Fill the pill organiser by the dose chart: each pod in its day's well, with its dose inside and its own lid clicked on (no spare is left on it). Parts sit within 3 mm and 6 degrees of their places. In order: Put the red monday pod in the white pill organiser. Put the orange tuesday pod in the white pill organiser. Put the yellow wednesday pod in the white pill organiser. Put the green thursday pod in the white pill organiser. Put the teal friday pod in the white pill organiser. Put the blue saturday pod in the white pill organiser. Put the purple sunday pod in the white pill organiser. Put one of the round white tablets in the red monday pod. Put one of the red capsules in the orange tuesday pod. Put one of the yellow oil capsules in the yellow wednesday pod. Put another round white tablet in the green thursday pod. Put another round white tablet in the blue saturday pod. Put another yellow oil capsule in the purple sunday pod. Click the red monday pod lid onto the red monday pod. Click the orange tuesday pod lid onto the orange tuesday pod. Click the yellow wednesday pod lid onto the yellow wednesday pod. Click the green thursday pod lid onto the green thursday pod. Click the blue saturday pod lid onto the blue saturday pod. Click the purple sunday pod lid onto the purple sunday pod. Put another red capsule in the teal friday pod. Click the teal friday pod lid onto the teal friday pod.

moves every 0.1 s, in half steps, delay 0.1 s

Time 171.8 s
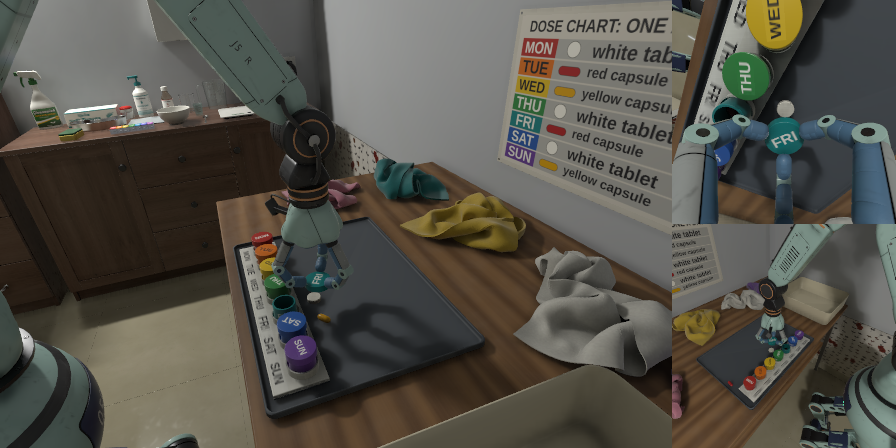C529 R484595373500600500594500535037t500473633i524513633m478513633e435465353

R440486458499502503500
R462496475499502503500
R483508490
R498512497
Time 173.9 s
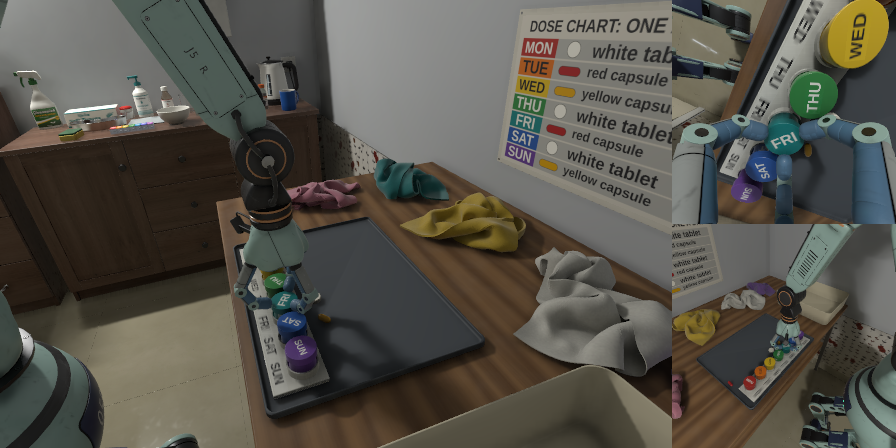C529 R473598365499600500594501533037t500473633i524513632m478513632e430461349

hold
R500502500t500507497i491495496m509494495
Rt500502499i497498499m503498499
R502500499t500499500i501500500m499500500
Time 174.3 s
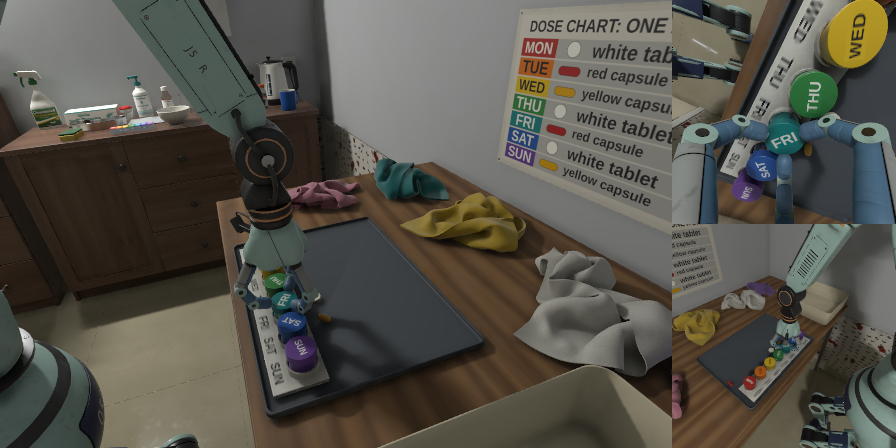C529 R473598365499600500594501533037t500473633i524513632m478513632e430461349

R502498499t500497500i503502500m497502500
R500486500t500495500i504503500m496502500
R500468500t500496500i503502500m496502500
R496444498t500498500i501501500
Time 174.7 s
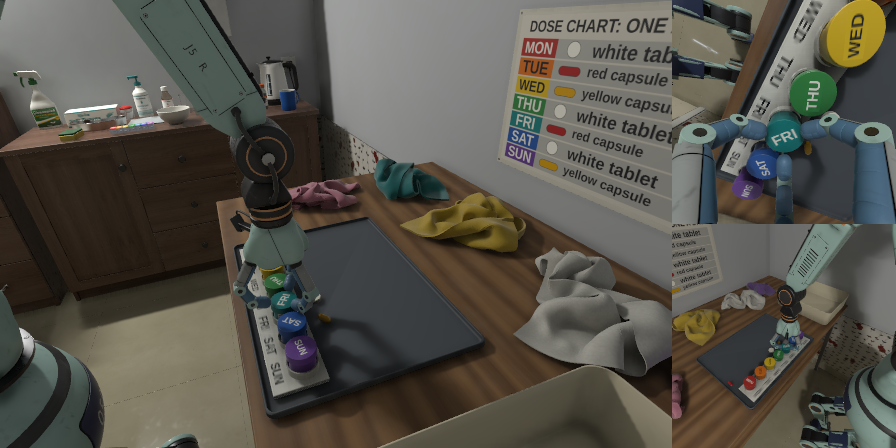C529 R473597365499600500594501533042t500470633i526514632m476514632e429461349

R492426496i500501500
R483412492
R473406489
R469408487
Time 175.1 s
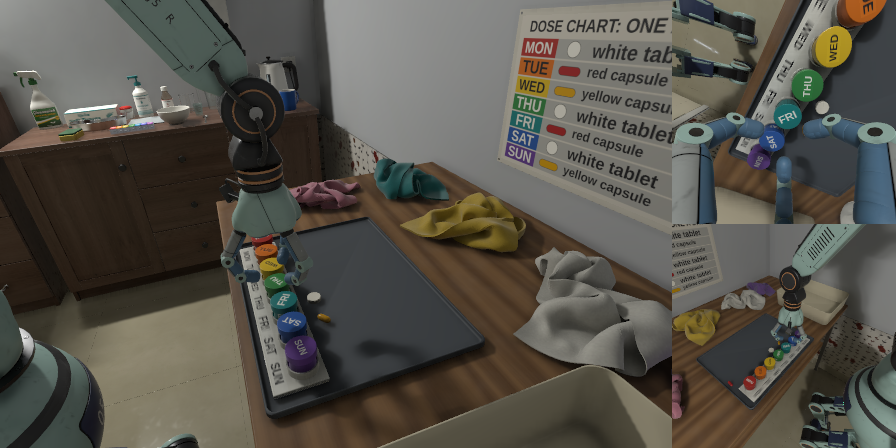C529 R471581364500600500594500533046t500468633i527515632m473515632e417454343

R469418487
R476438490
R484460494
R493480497
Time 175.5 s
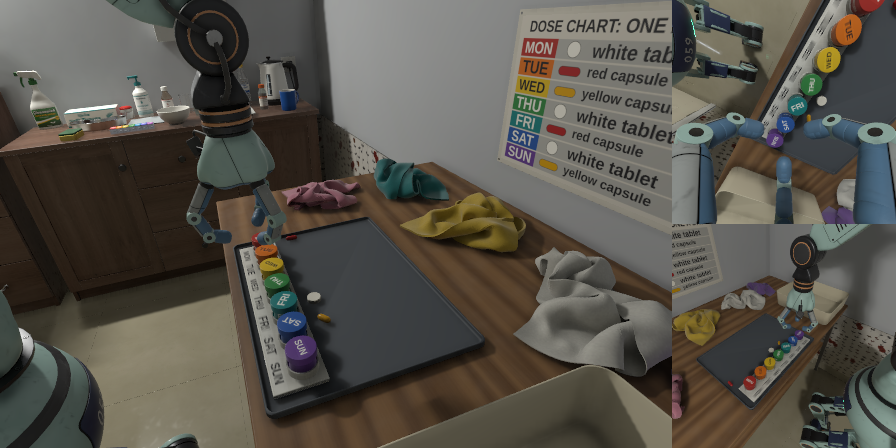C529 R464562361500600500594500533047t500468633i527516632m473516632e398449335

hold
hold
hold
Rt500499502i506503507m494503507
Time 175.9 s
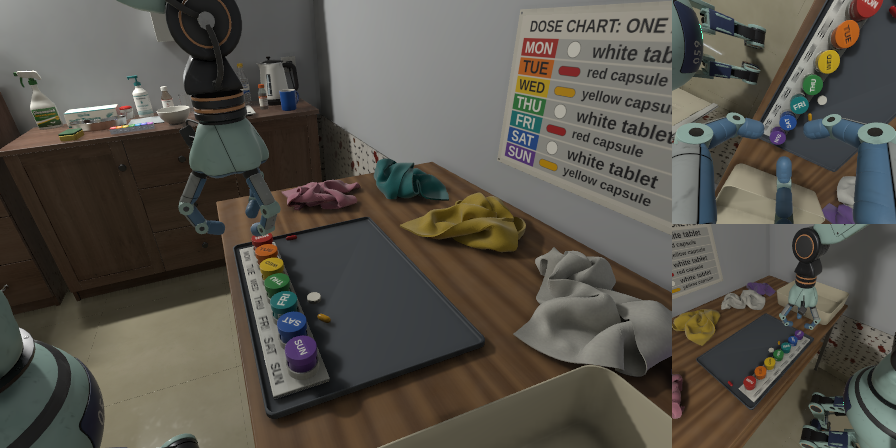C529 R464561361499600500594501533047t500468633i527516632m473516632e397448335

Rt500492510i516509514m484509514
Rt500475513i524514512m476514512
Rt500468510i530517507m470517507
Rt500464504i526515502m474515502
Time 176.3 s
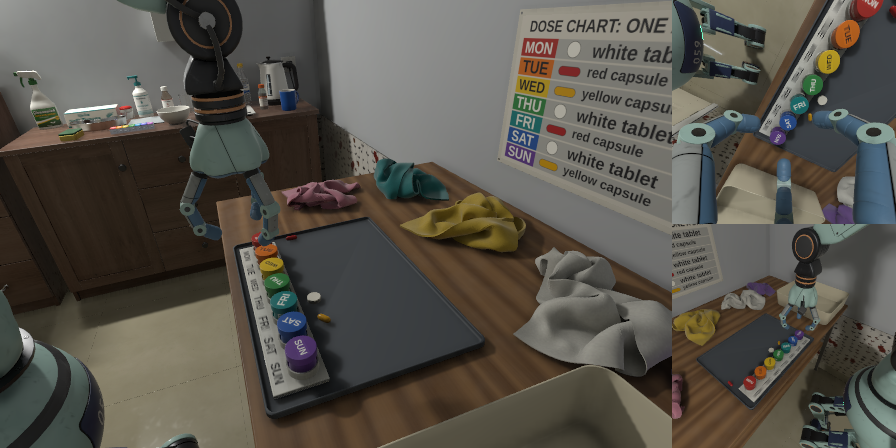C529 R464561361499600500594501533077t500458642i542524645m458524645e398448335

Rt500476501i519511500m481511500
Ri510506499m490506499
Rt500495500
Rt500496500
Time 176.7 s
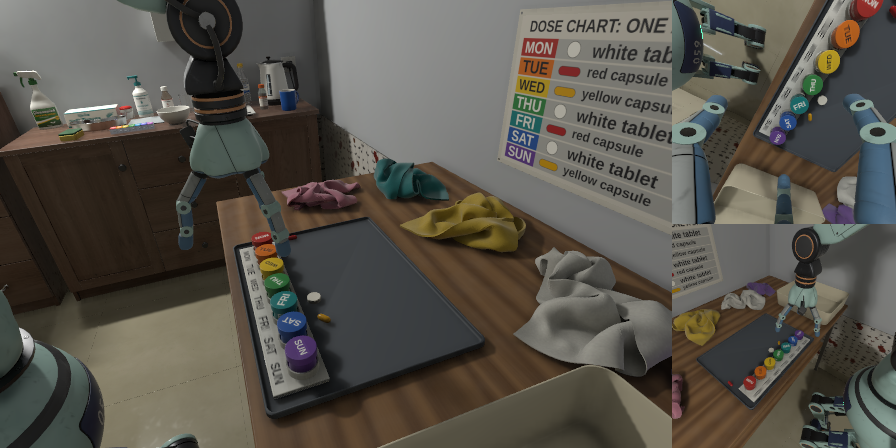C529 R464561361499600500594501533142t500422647i570540647m430540647e398448335

Rt500497499
hold
hold
hold
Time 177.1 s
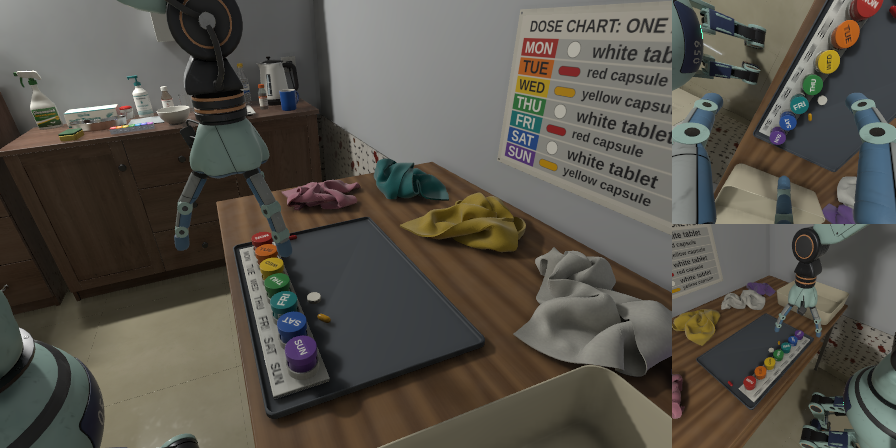C529 R464561361499600500594501533142t500418646i571541646m429541647e398448335

hold
hold
hold
hold
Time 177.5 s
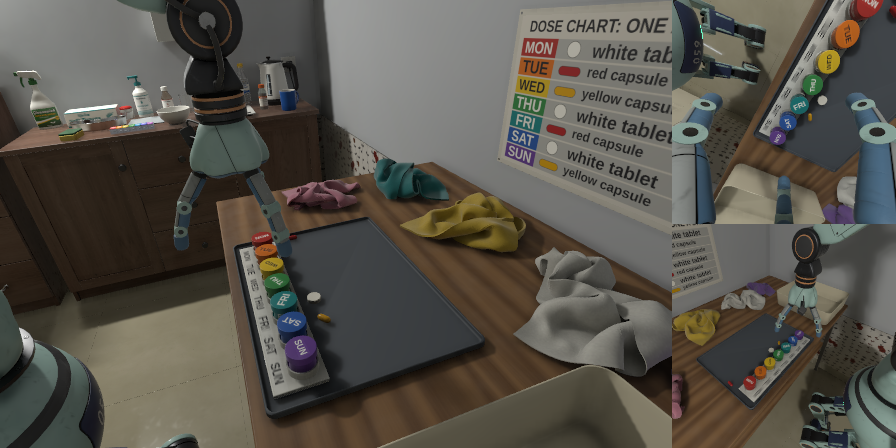C529 R464561361499600500594501533142t500418646i571541646m429541647e398448335

hold
hold
hold
hold
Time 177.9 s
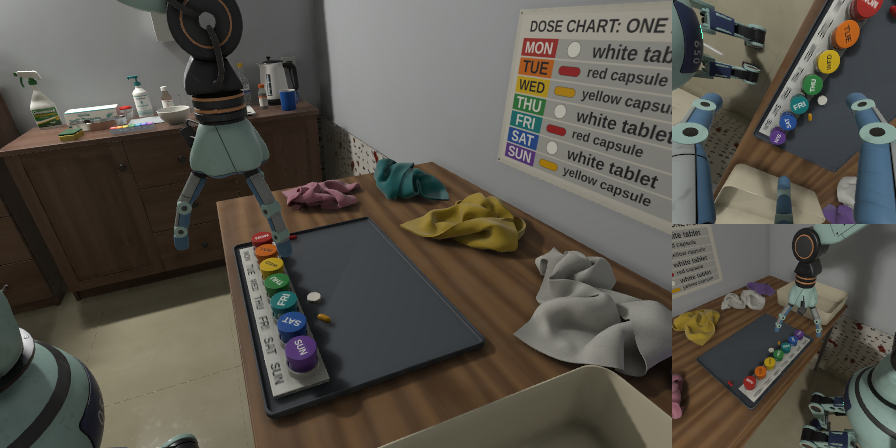C529 R464561361499600500594501533142t500418646i571541646m429541647e398448335

done
